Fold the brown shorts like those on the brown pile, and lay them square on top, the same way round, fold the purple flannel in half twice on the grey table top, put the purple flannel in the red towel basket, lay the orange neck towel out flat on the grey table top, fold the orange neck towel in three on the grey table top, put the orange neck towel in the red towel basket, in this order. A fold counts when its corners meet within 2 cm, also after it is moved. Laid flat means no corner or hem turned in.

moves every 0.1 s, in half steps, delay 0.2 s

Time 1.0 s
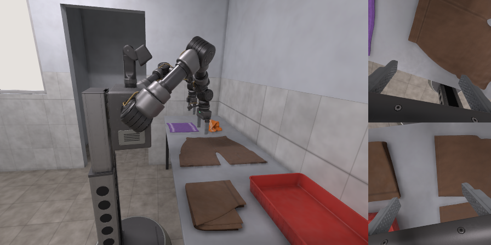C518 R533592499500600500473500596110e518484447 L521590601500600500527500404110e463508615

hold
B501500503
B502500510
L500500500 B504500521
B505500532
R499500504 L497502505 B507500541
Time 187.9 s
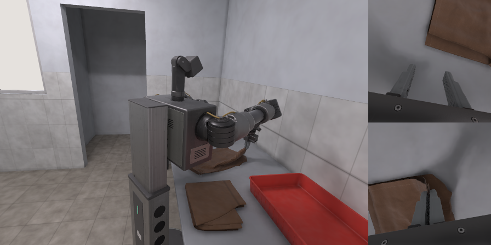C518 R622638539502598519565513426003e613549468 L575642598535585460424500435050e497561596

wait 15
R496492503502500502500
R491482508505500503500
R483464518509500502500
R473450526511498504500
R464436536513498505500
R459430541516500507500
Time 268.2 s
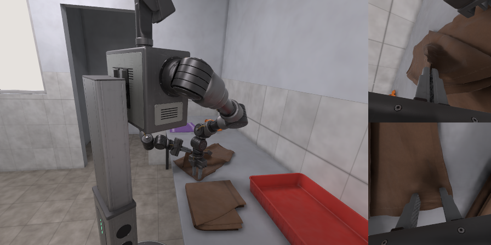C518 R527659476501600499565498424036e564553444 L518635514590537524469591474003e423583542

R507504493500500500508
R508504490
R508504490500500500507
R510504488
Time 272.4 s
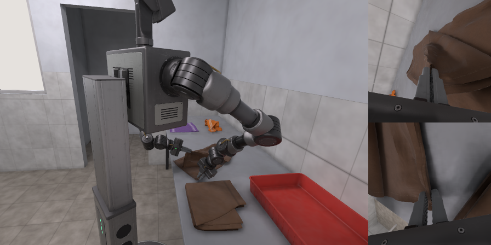C518 R531657471469588535558547433005e585557409 L518635515590537524469591474003e423583542

R498500502
hold
hold
hold
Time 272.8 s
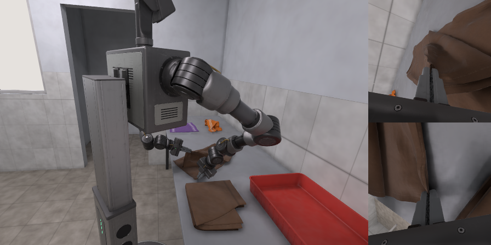C518 R530657471469588535558547433003e585557409 L518635514590537524469591474003e423582542

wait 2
R502496498502500502500
R502490498507500505500
R502480498512500510500
R500472500520500516500
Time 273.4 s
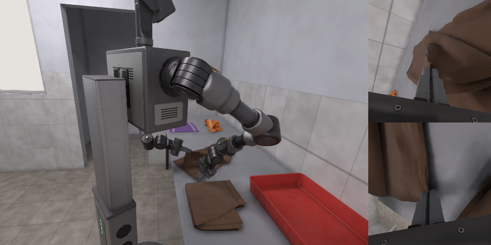C518 R530657472469588536557547433002e585557409 L518635514590537524469591474003e423583542

R498464502525500522500
R495460505528500525500
R490458512530500527500
R487460517530500527500
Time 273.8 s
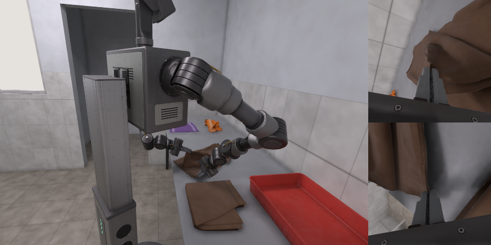C518 R530652471461580545553559439002e587557400 L518635515590537524469591474003e423582542

R484464522531500524500
R486468521529500525500
R484472522529500525500
R486474521530500527500
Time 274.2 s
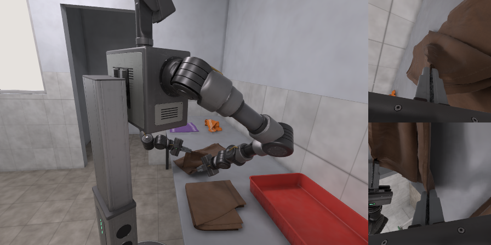C518 R528644475449562559541578453002e587560391 L518635514590537524469591474003e423582542

R484476522530502527500e476534491
R486476521529502525500e473536495
R486480519527500523500
R487484517524500520500
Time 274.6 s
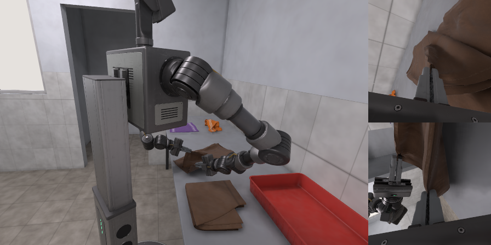C518 R525639479440540569526592469002e583566388 L518635514590537524469591474003e423582542

R490488512517500515500
R495494507512500508500
R497496505505500505500
R498500500502500502500
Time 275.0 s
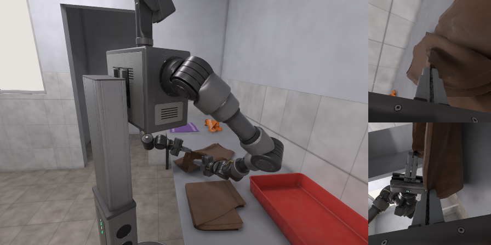C518 R523636482436521574513598484002e578572388 L518635515590537524469591474003e423582542

hold
hold
hold
hold
R502502498498500498500
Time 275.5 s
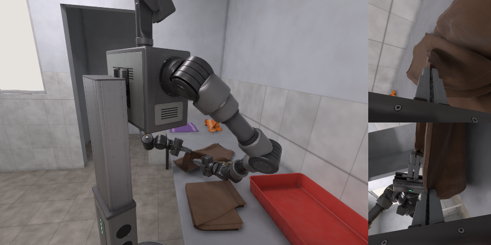C518 R523635482436517575512598487002e577573388 L518635514590537524469591474003e423582542

R505504495495500495500
R509510486488500490500
R514516479483500485500
R519522474478500482500
R521528471473500479500
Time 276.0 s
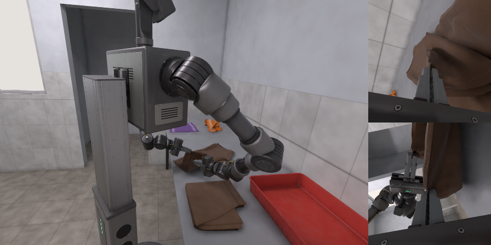C518 R524637481437524574516597482002e578572387 L518635515590537524469591474003e423582542

R523532471473498477500
R522536469472498475500
R522540469472500475500
R522544469471500477500
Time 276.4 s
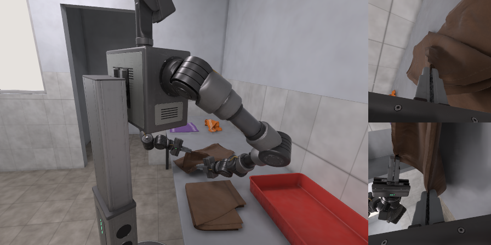C518 R528642475441545568529590466002e584566386 L518635514590537524469591474003e423582542

R521546471473500477500
R518544476475500478500
R513538481478500480500e506488531
R509530486480500484500
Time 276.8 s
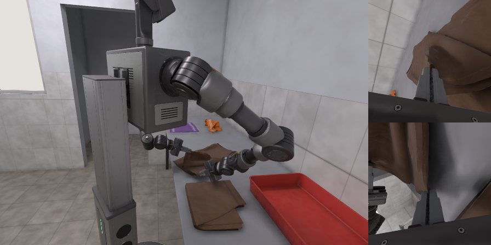C518 R532651470450564558542577451002e586562388 L518635514590537524469591474003e423582542

R504522491485500489500
R503514495490500492500
hold
hold
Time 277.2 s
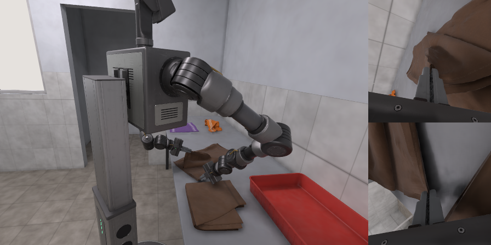C518 R534656468457575550549566443002e587560394 L518635515590537524469591474003e423583542

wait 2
R498500500498500500510
R496496503498500500516
R495494505
R495494505
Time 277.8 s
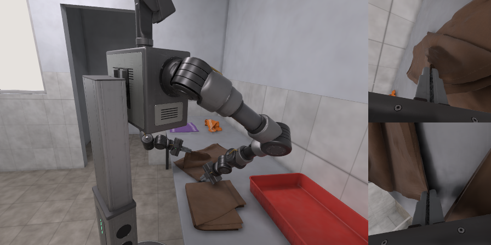C518 R534657467458576549550565442002e587560395 L518635515590537524469591474003e423583542

hold
hold
hold
R500498500
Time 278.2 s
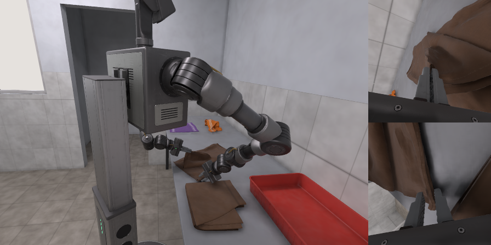C518 R533656468458577548550564442018e587559395 L518635514590537524469591474003e423583542

R502496498
R505490495
R508484490
R513476485500500498500
R520470478497500496500
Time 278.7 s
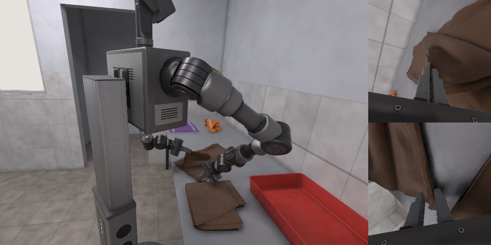C518 R533655468458577548550564442018e587559395 L518635515590537524469591474003e423583542

R527462470492500491500
R533458463485500489500
R540458457483500485500
R546462454483500485500
